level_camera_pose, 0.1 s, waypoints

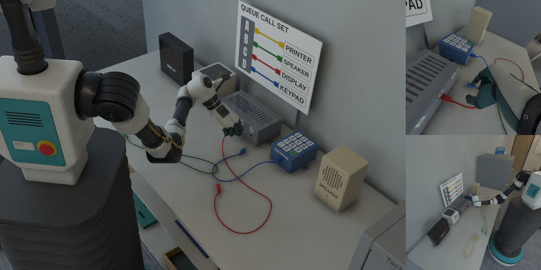R 120 1035 1227, 25 94 21, 64 0 -77, 15, tips 15 26 125, 15 68 126, 6 43 74, -10 41 65, -21 39 60. Base. Camera 1119, 0 65 76, 100 0 0
R530759557525594521564500423015t500500500i500500500m500500500r500500500l500500500 B500500500

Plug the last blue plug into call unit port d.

R532762554527593526569500427012t500502500i500499500r500499500
